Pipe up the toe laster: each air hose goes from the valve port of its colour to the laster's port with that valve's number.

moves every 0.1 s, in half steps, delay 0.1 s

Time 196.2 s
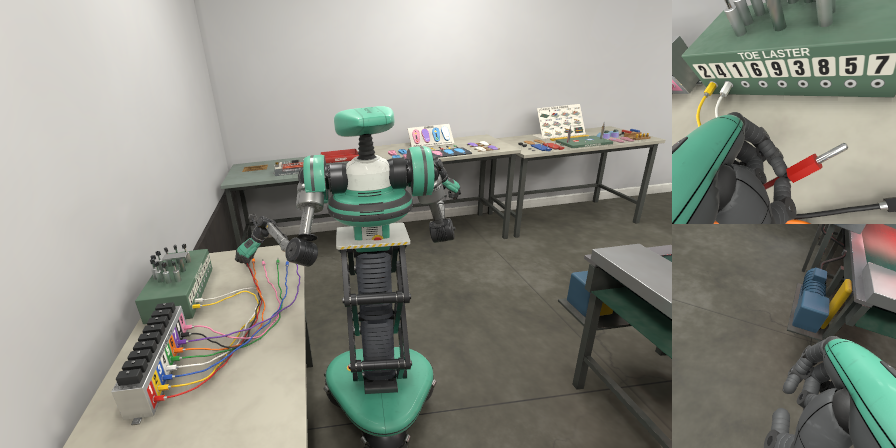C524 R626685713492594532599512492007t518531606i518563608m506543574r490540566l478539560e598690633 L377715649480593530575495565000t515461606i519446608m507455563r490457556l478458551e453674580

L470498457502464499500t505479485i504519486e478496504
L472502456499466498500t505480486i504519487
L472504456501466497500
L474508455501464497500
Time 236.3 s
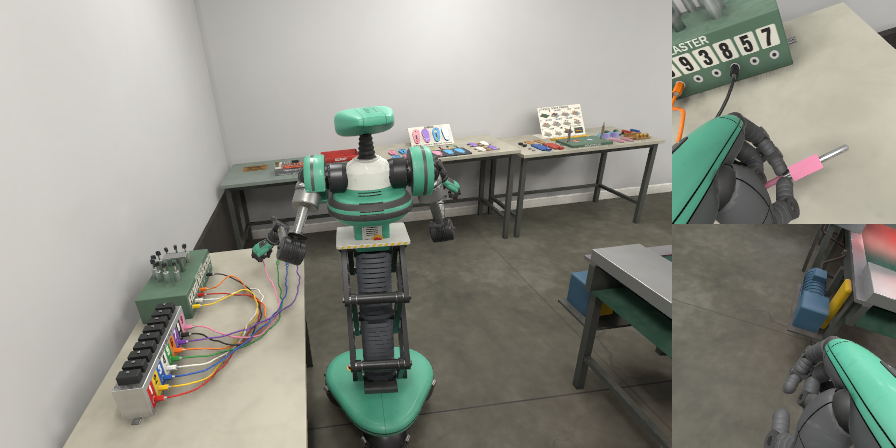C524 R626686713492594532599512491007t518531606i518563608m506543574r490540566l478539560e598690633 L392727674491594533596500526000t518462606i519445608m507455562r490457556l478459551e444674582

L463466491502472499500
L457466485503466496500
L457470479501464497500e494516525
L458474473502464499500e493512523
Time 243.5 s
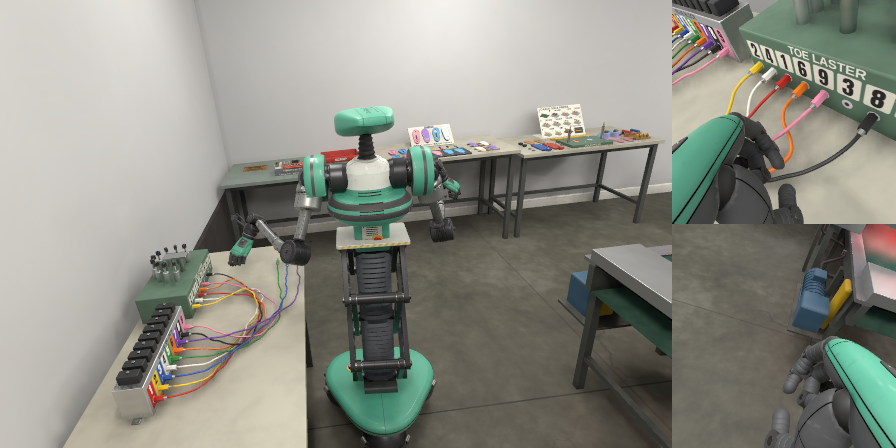C524 R626686713491594532599512491007t518531606i518563608m506543574r490540566l478539560e598690633 L372716650472593524550493586007t518468607i518436608m506456574r490460566l479461560e446680590

L568516536498554501500e488444428
L576522534498554501500e499454443
L583526535498554501500e509464454
L590526535497554504500e508464461
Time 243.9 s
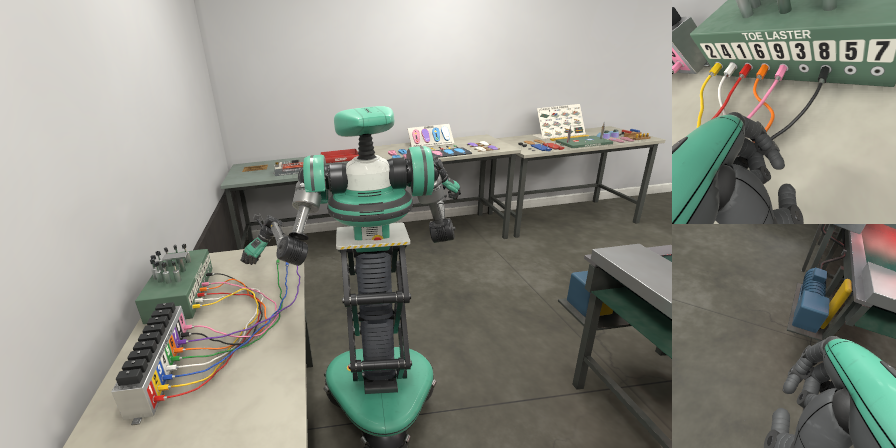C524 R626685713492594532599512491007t518531606i518563608m506543574r490540566l478539560e598690633 L389721659481593531580496560007t518468607i518436608m506456574r490460566l479461560e446670578

L597532531497554504500e506466466
L604536528498552501500e502468472
L606540522498550501500e511478477
L602538518498546501500e516486483
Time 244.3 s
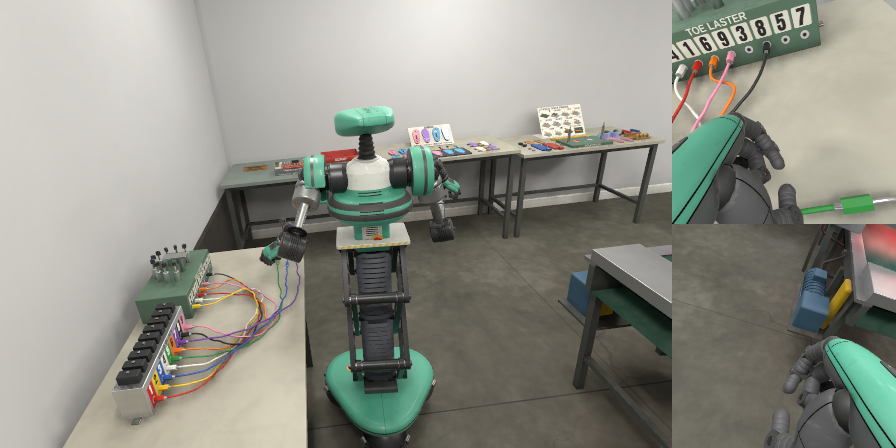C524 R626685713492594532599512491007t518531606i518563608m506543574r490540566l478539560e598690633 L411728665492594534597499525007t518468607i518436608m506456574r490460566l479461560e447664571

L578530509498534501500e510490489
L549518505500520500500e502492495
L523510502500510500500
L506502499
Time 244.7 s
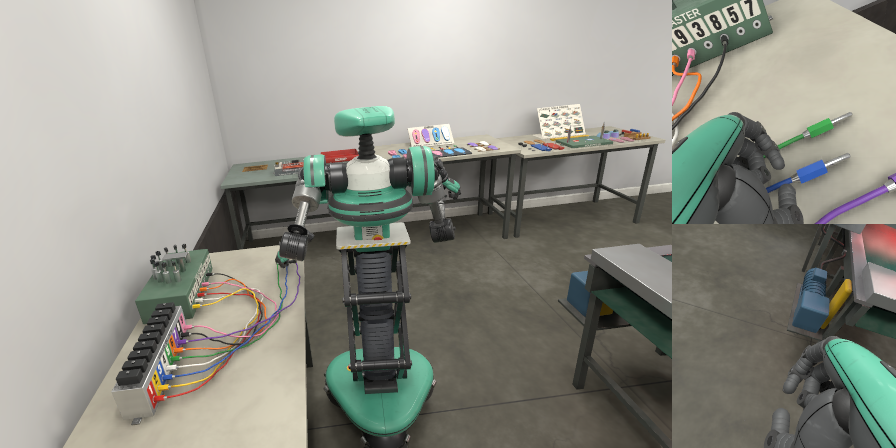C524 R626685713491594532599512491007t518531606i518563608m506543574r490540566l478539560e598690633 L424733667497594534600500507007t518468607i518436608m506456574r490460566l479461560e449663570

hold
hold
L491516504
L482530509500498500500
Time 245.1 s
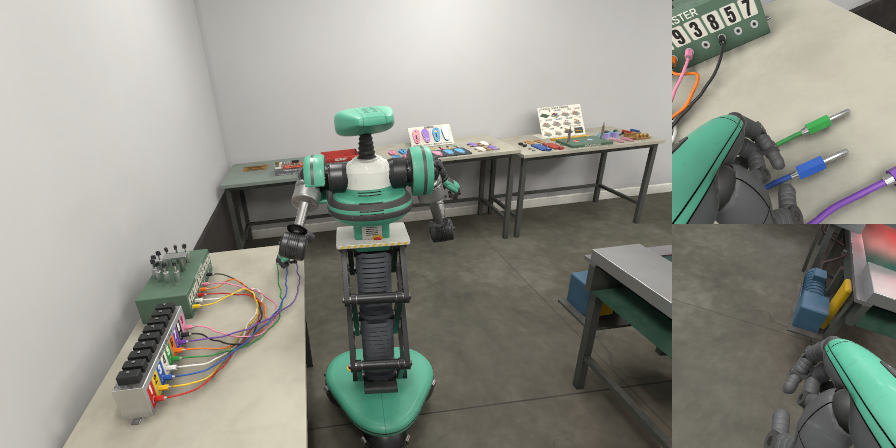C524 R626686713491594532599512491007t518531606i518563608m506543574r490540566l478539560e598690632 L423734667497594534600500507007t518468607i518436608m506456574r490460566l479461560e448663570

L486530507
L493524503
hold
hold
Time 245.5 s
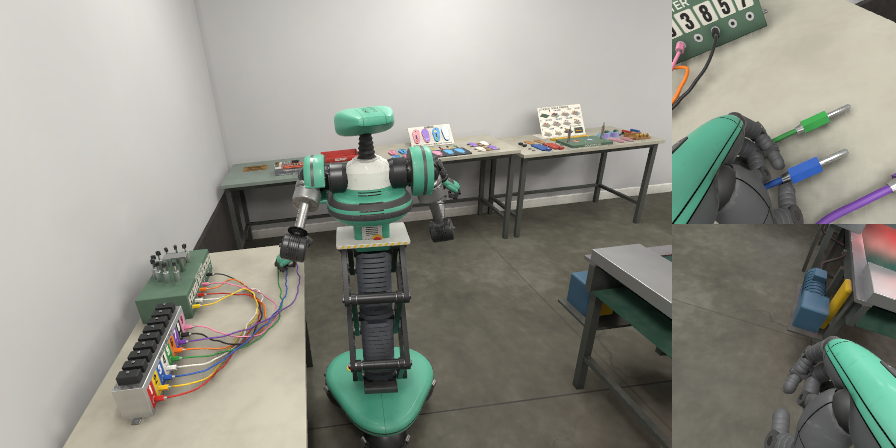C524 R626686713491594532599512491007t518531606i518563608m506543574r490540566l478539560e598690633 L421739668497594534600500508006t518468606i518437607m506456574r490460566l479461560e448666572

L500506500
Lt499501501
Lt499499501i500503501
Lt499496501i500505501
hold
Li501505500
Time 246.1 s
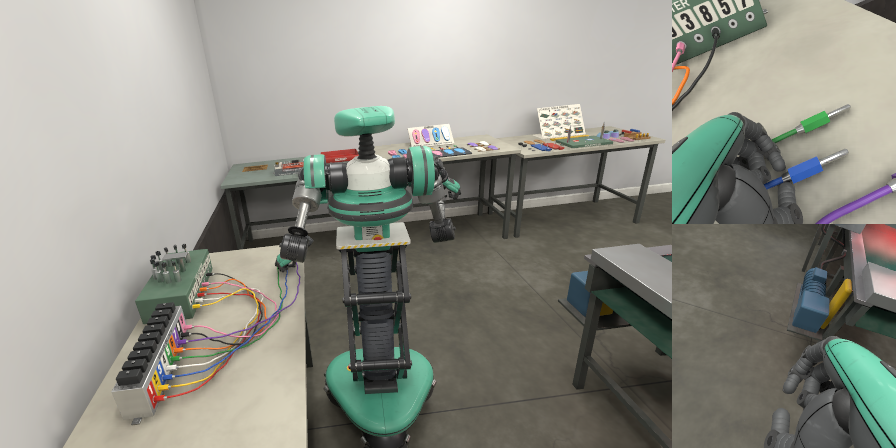C524 R626686713491594532599512491007t518531606i518563608m506543574r490540566l478539560e598690632 L421739668497594534600501508002t518465606i518440608m506456574r490460566l479461560e448666572

Lt500498500i501505500
Li501505500
Lt500503500i499500500
Lt501491495i502510494m500500499r500500498l500500499
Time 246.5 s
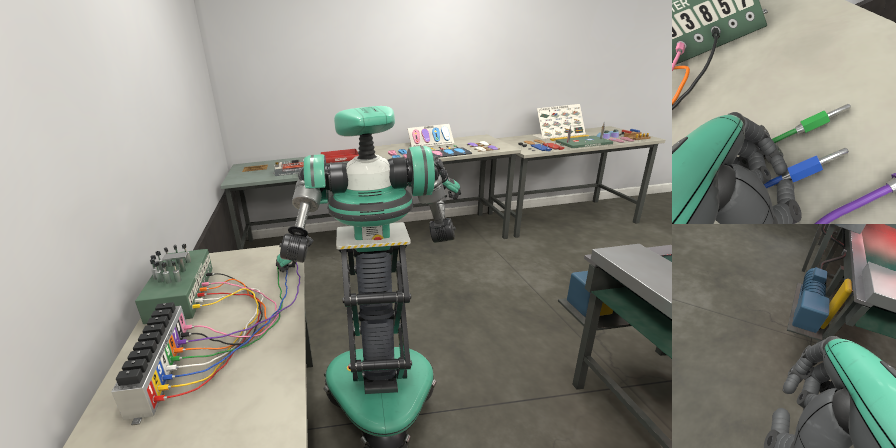C524 R626686713491594532599512491007t518531606i518563608m506543574r490540566l478539560e598690632 L421739668497594534600501508000t518465606i519444608m506456574r490460566l479461560e448666572

Lt502480487i504519486m500500497r500500497l500500497
Lt504473481i506524480
L500502500i504523481m500500497r500500497l501500497
L499494498i505523482m500500497r500500497l501499498
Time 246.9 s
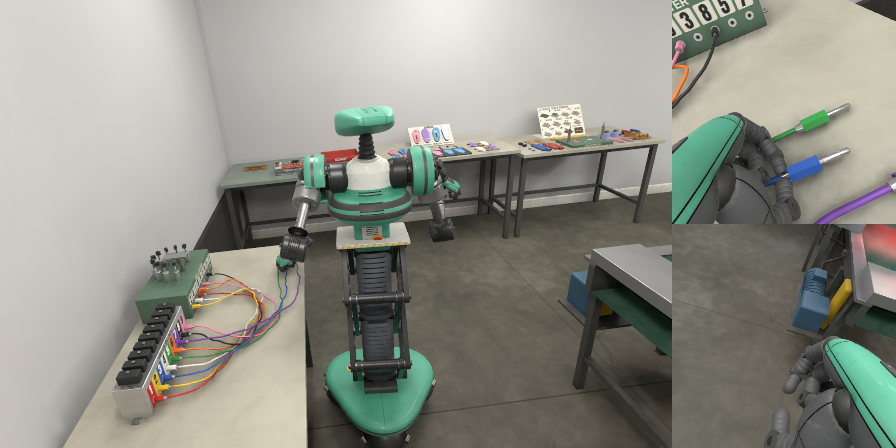C524 R626686713491594532599512491007t518531606i518563608m506543574r490540566l478539560e598690633 L421739668497594534600500508000t518462604i519446606m506456571r490460563l479461557e449666573

L499484498m500500497l501499498
L500468500t503476484i505523483m500500497r500500497l500500498e490490494
L500456500t503479487i505521486m500500497l500500498e489486492
L500454500t502483490i504518489m500500497r500499497l500500498e491484491
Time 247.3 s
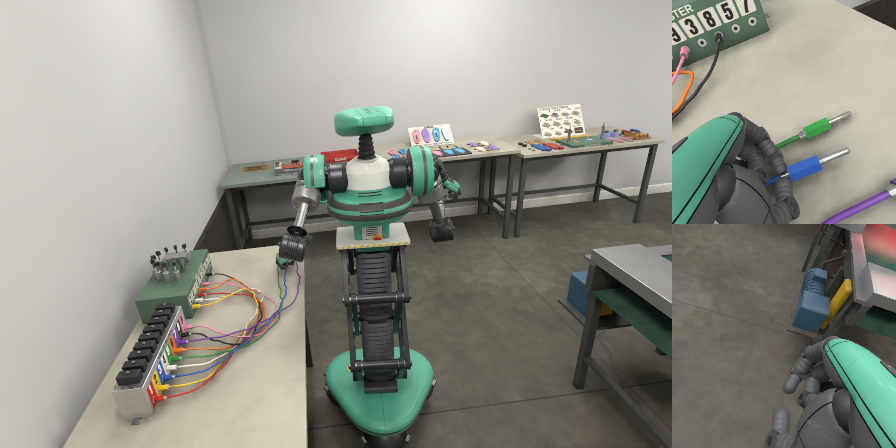C524 R626686713491594532599512491007t518531606i518563608m506543574r490540566l478539560e598690633 L421733668497594534600500508000t518462605i519446607m506456567r490460560l479460554e447664571

L499458503t502486493i503515492m500500497r500499497l500499498
L498474501t502487493i503514492m500500497l500499498
Lt502486492r500499498l500499498
Lm500499498
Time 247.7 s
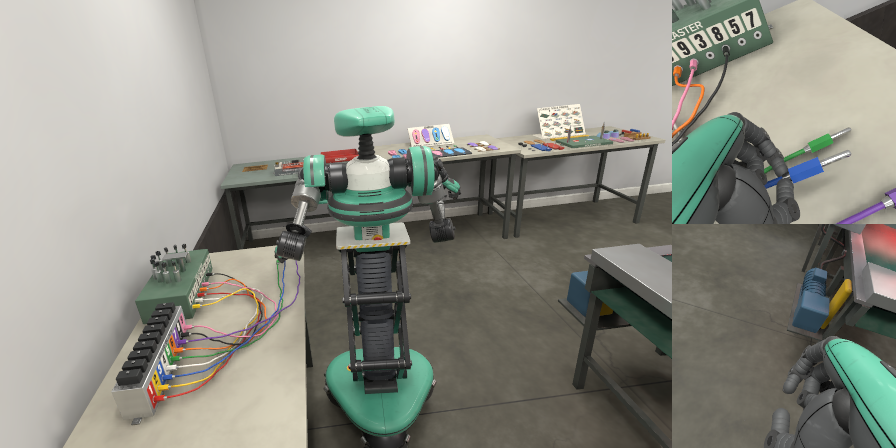C524 R626685713492594532599512491007t518531606i518563608m506543574r490540566l478539560e598690633 L421727668497594534600500508000t518463606i519446608m506456563r490459557l478459551e447662570

hold
Lr499498499l500499500
hold
L487498500500496500500
L461492497500488500500
L433486494501480497500
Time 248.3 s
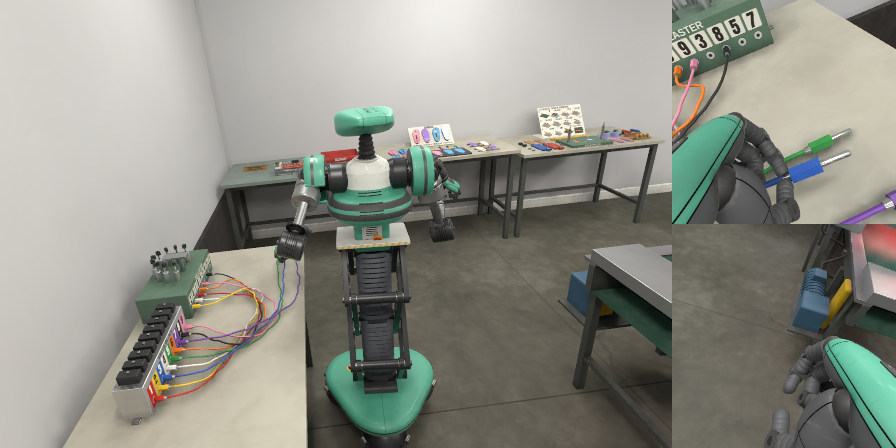C524 R626686713491594532599512491007t518531606i518563608m506543574r490540566l478539560e598690633 L419727668496594534599500510000t518463606i519446608m506455562r490457556l478458551e447662570

L411484490501472497500e488510512
L400482486502468499500e484514517
L397480485502464499500t502484491i503515490e486520522
L404484480502462499500e488524526
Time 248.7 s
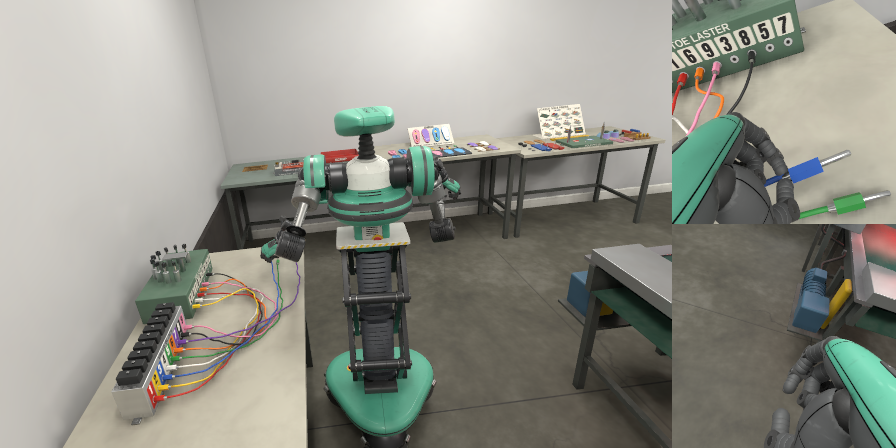C524 R626686713491594532599512491007t518531606i518563608m506543574r490540566l478539560e598690633 L399723665491594534595498531000t518463606i519446608m506455562r490457556l478458551e444666574

L413484480502462499500e487524528
L421488478502462499500e486526531
L427490477502462499500t502481488i503518487e487524533
L435494476502462499500t502485492i503514491e488524535
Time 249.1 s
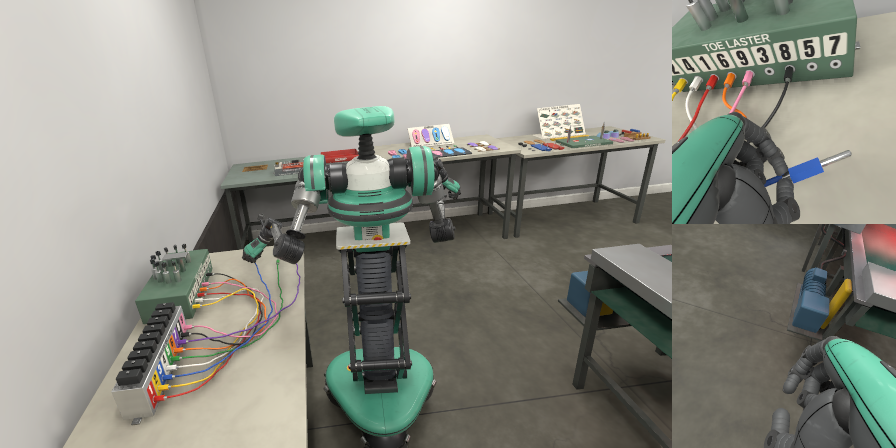C524 R626686713491594532599512491007t518531606i518563608m506543574r490540566l478539560e598690633 L380720660483593532583496556000t518463606i519446608m506455562r490457556l478458551e441671580

L444494476502462499500t502484491i503515490e488522535
L450496475502464499500e488520535
L455498475502464499500t502485492i503514491e486518536
L459502475499462498500e486518536
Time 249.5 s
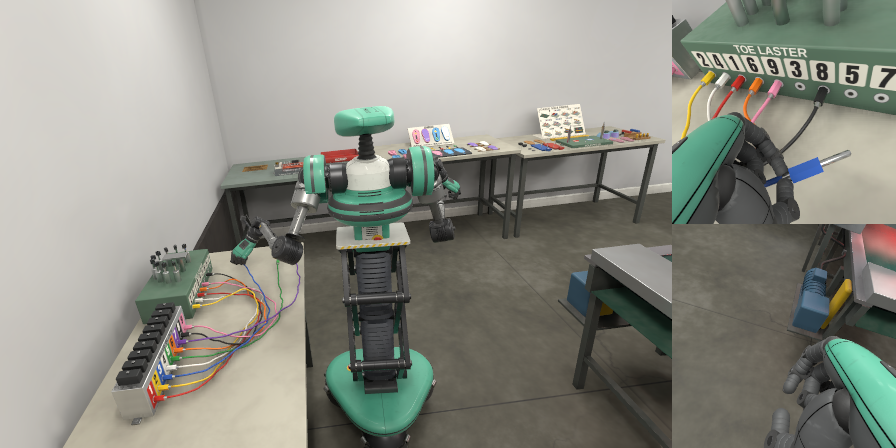C524 R626685713491594532599512491007t518531606i518563608m506543574r490540566l478539560e598690633 L368719655476593528564493577000t518463606i519446608m506455562r490457556l478458551e439675588

L466504476501462497500e487516537
L471506476502462499500t502484491i503515490e490514534
L474508477502462499500t502485492i503514491
L476510478502462499500
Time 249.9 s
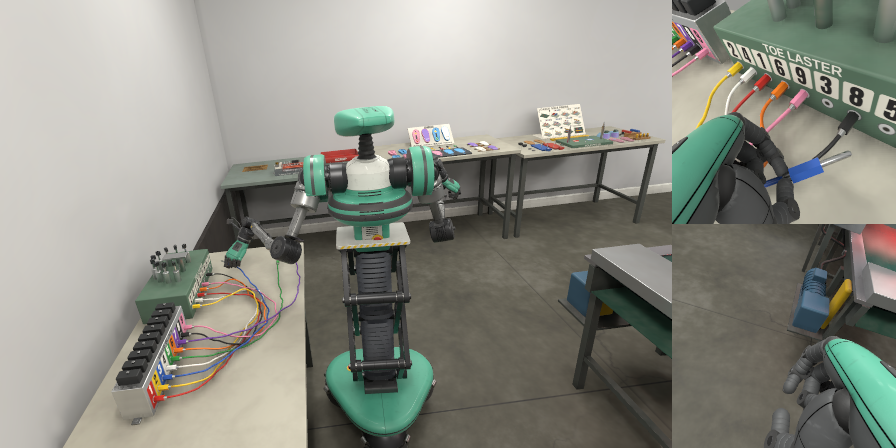C524 R626685713492594532599512491007t518531606i518563608m506543574r490540566l478539560e598690633 L360721649470593522539491592000t518463606i519446608m506455562r490457556l478458551e436679595

L479510479502464499500
L482512480501464497500
L485516483501462497500
L483520484500466500500
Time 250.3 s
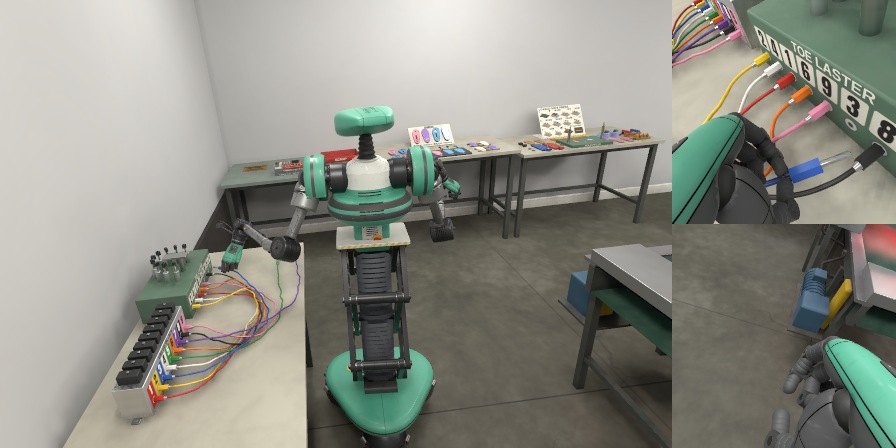C524 R626686713491594532599512491007t518531606i518563608m506543574r490540566l478539560e598690633 L355723644467593514512489599000t518463606i519446608m506455562r490457556l478458551e434681604

L481528483500472500500
L480532485502480499500e485498520
L481530489t502484490i503515489
L487520495500498500500t502481488i504518487
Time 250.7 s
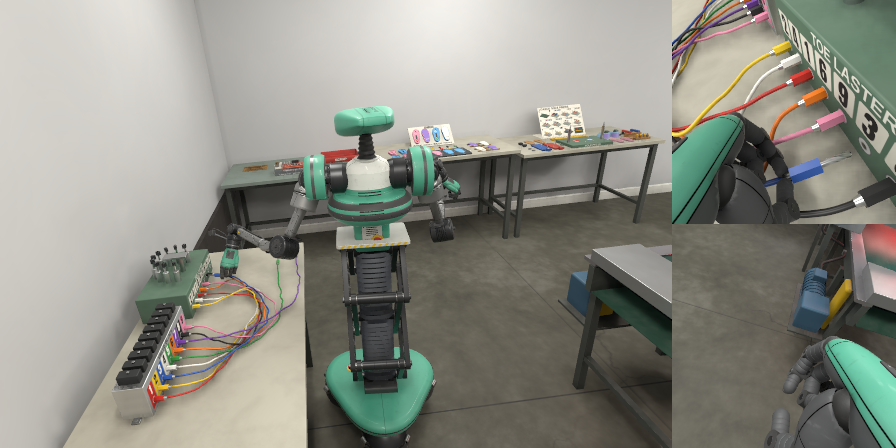C524 R626685713491594532599512492007t518531606i518563608m506543574r490540566l478539560e598690633 L351730641465593509493488599000t518463606i519446608m506455562r490457556l478458551e432681608

L495510498t502485491i503515490
Li503514491
hold
hold
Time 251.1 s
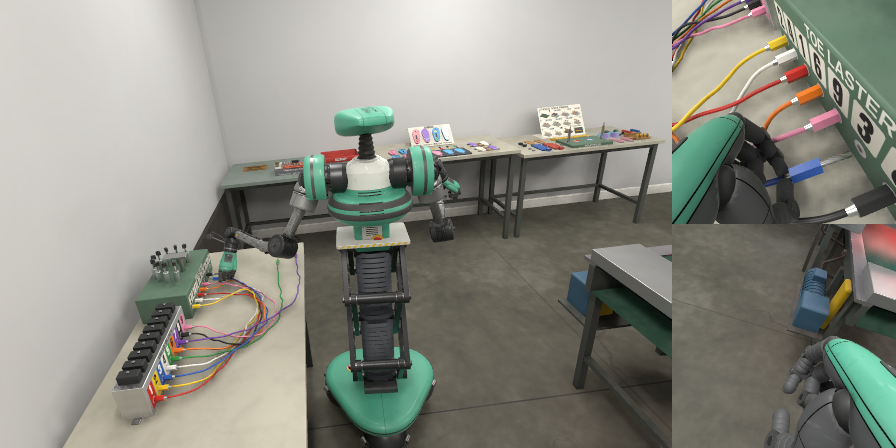C524 R626686713491594532599512491007t518531606i518563608m506543574r490540566l478539560e598690633 L350732640465593509493488599000t518463606i519446608m506455562r490457556l478458551e431681609

L493500499
L488500497
L486498498
L485498501
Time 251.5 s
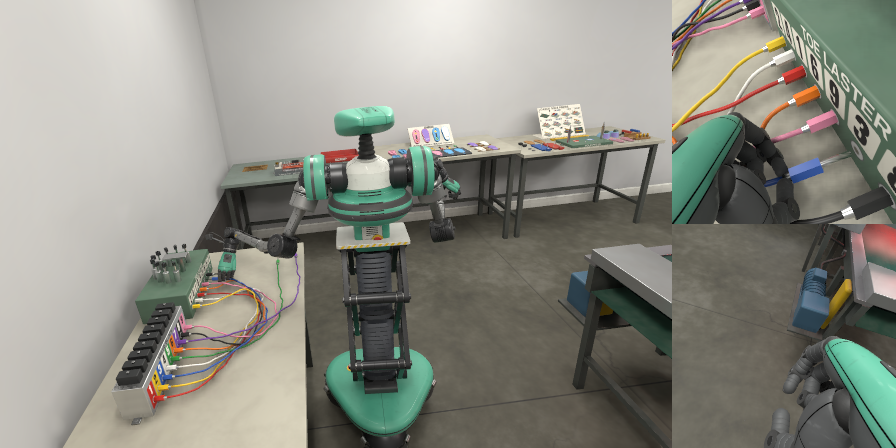C524 R626686713491594532599512491007t518531606i518563608m506543574r490540566l478539560e598690633 L348732640465593509493488599000t518463606i519446608m506455562r490457556l478458551e430681610

L484498503
L486496507
L489496505
hold
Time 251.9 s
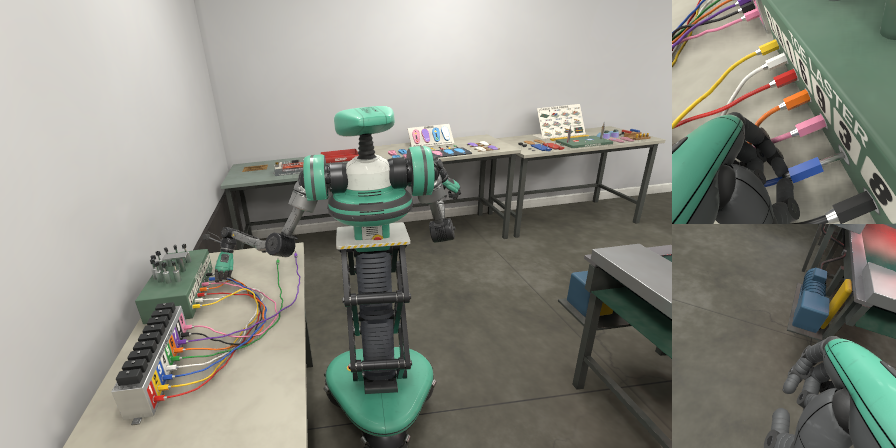C524 R626686713491594532599512491007t518531606i518563608m506543574r490540566l478539560e598690633 L345731641465593509493488599000t518463606i519446608m506455562r490457556l478458551e428680611

hold
L487500500t502481488i504518487m500500501
L475500499t503479486i505520485
L469496499t504476483i506522482
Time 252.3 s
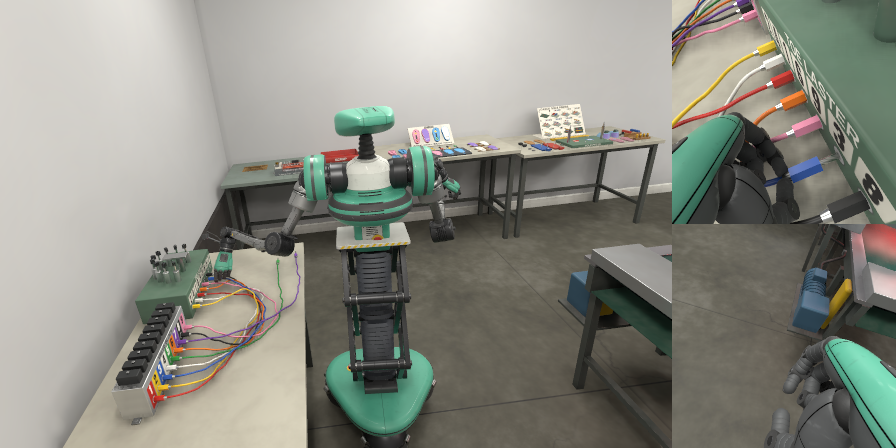C524 R626686713491594532599512491007t518531606i518563608m506543574r490540566l478539560e598690633 L344731640466593509493488599000t517463606i519446608m506455562r490457556l478458551e427679612

L469496499t504474481i506524480
L469494499t506472478i507526477
L467494500
L469496499
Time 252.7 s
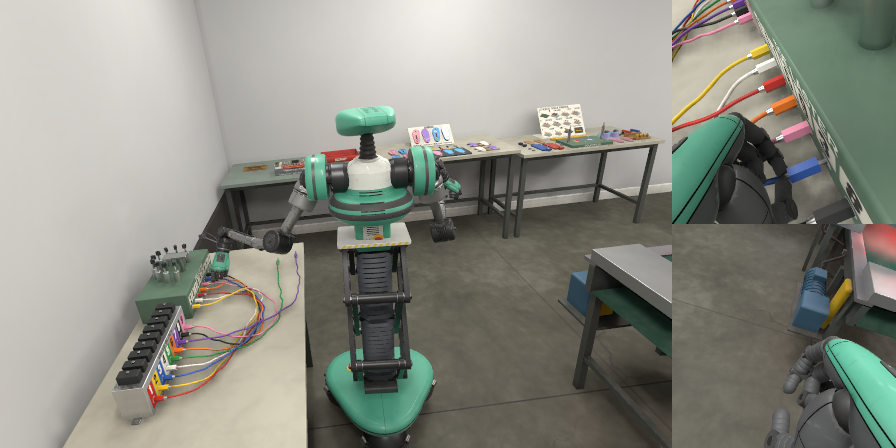C524 R627686713491594532599512491007t518531606i518563608m506543574r490540566l478539560e598690632 L341731640466594509492488599000t516462606i519446608m506455563r490457556l478458551e425678614

L473496500
L485496501
L491498500
L496500500
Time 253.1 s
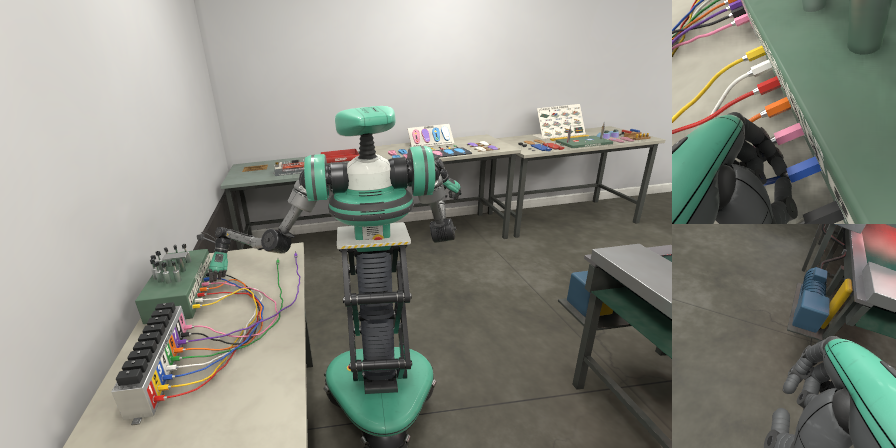C524 R626686713491594532599512491007t518531606i518563608m506543574r490540566l478539560e598690633 L339731640465593509492488599000t516461606i519445608m506455563r490457556l478458551e424678614

L502500499
L503500501
L502500499
hold
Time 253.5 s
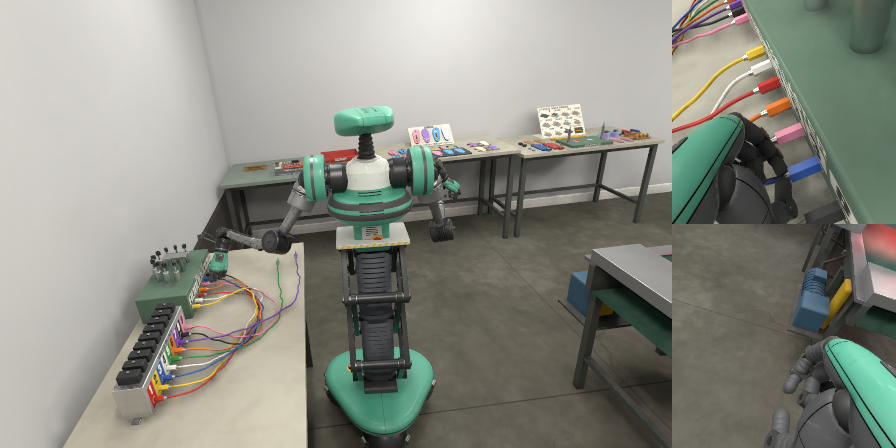C524 R625686713492594532599512492007t518531606i518563608m506543574r490540566l478539560e598690633 L340731640465593509492488599000t516461606i519446608m506455563r490457556l478458551e425679614

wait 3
L503502501
hold
hold
Lt506473479
Lt504480486i505520485m500500502r500501502l500501501
Lt502494495i501505495m500500504r500501503l501502505
Lt501506501i499493499m500502508r500502508l501502505
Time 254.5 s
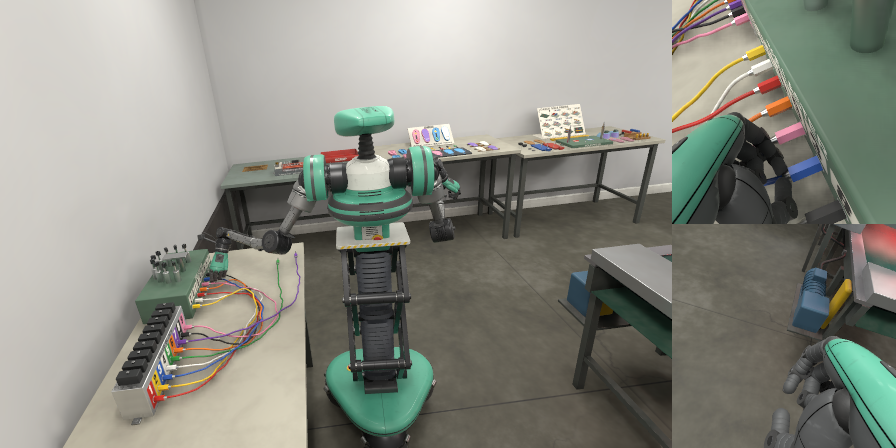C524 R626685713492594532599512492007t518531606i518563608m506543574r490540566l478539560e598690633 L340731640465593509493488599000t517462606i519446608m506456565r490458557l478459552e425679614

L503500501t501508502i499491500m500501509r500501505
Lt500508502i499491500
Lt500504500i499493501m500499503r500500502l500500502
Li499494501m500500502
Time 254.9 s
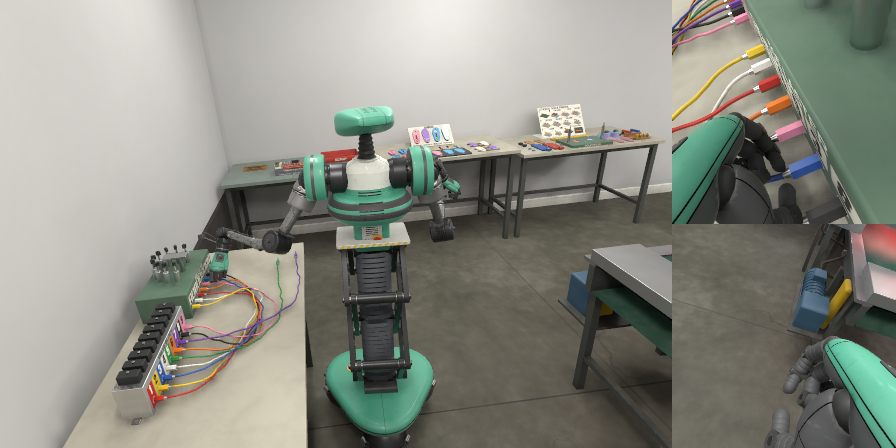C524 R626686713492594532599512491007t518531606i518563608m506543574r490540566l478539560e598690633 L340731641465593509493488599005t518468607i518439606m506457573r490459563l478460556e425679614

L501496497m500500501r500500502
L506480499t500502500r500500502l500500502
L514462502500502500500i499495502e501498479
L524450508498518501500t500500501i500499501
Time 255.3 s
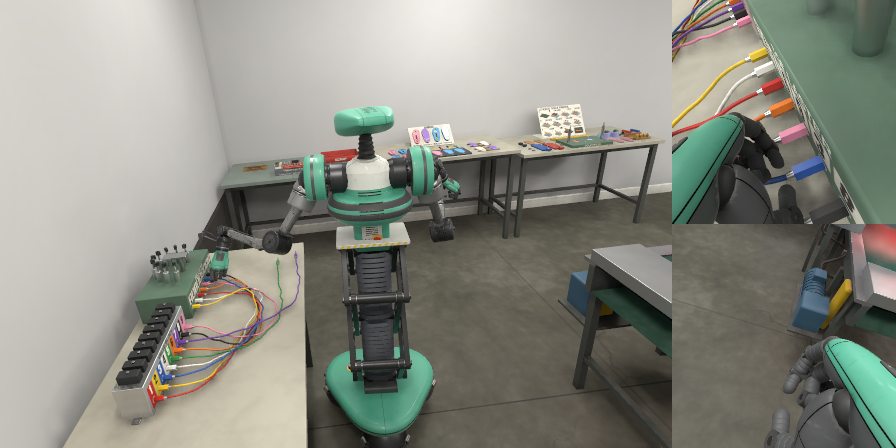C524 R626686713492594532599512491007t518531606i518563608m506543574r490540566l478539560e598690633 L341727641465593509493488599009t518470606i517434608m506457574r490459565l478460559e426679612

L533450513498536501500t500499500i500503500r500501501l501501501
L540458519498546501500
L544468523497550504500
L550476529497554504500
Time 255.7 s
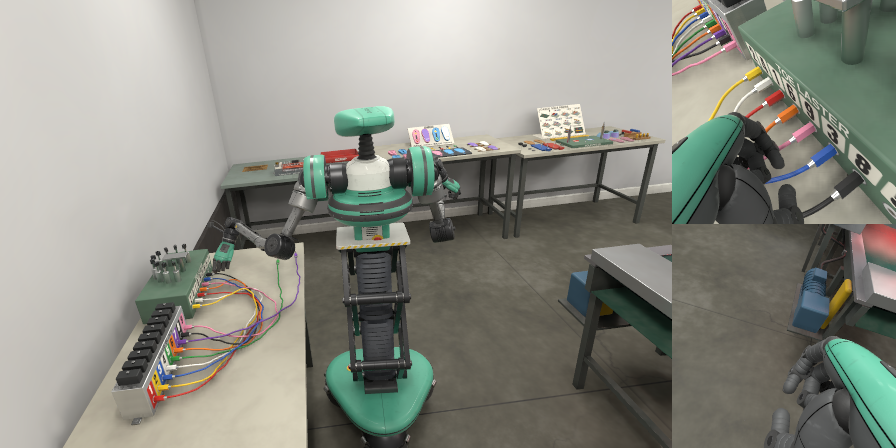C524 R626685713492594532599512491007t518531606i518563608m506543574r490540566l478539560e598690633 L350718645468593518525491596007t518469606i518436608m506457574r490460566l479461560e431678600

L556482533496554502500i500501500e529484440
L564490536498554501500e525480441
L570496540498552501500e528482447
L578504543497552504500e526482452
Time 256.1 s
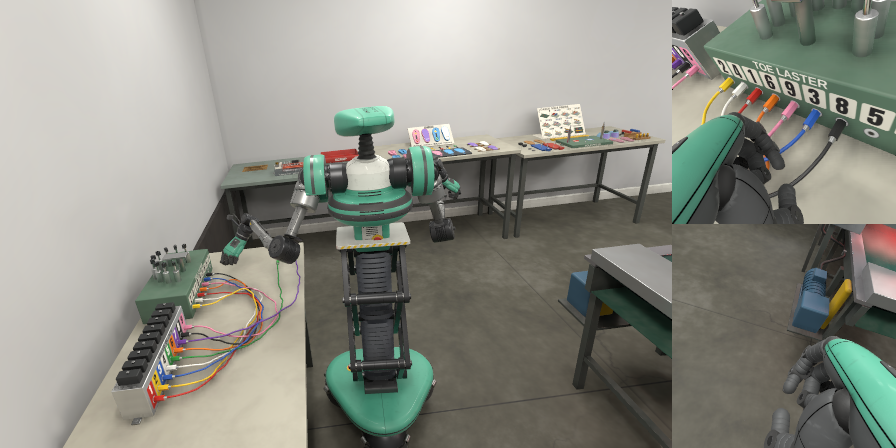C524 R626686713492594532599512491007t518531606i518563608m506543574r490540566l478539560e598690633 L364715654475593527562494579007t518468606i518437608m506457574r490460566l479461560e437675588

L584508546497554504500e522476454
L589516546498554501500e520476459
L590522545498554501500e514474464
L596532543496554502500e509474467
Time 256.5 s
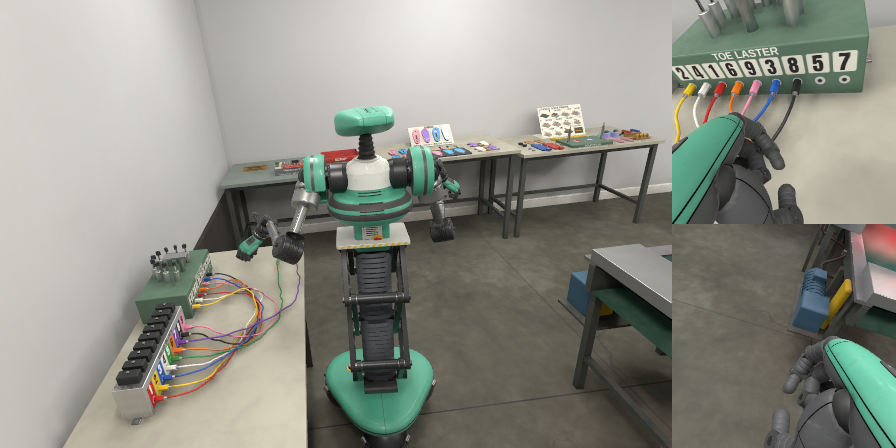C524 R626685713492594532599512491007t518531606i518563608m506543574r490540566l478539560e598690633 L384719664485593532588497548007t518469606i518437608m506457574r490460566l479461560e442670579

L599538539497552504500e505476473
L595542532499550503500e503478479
L589544524498544501500e503484483
L570538516499526498500e506496495
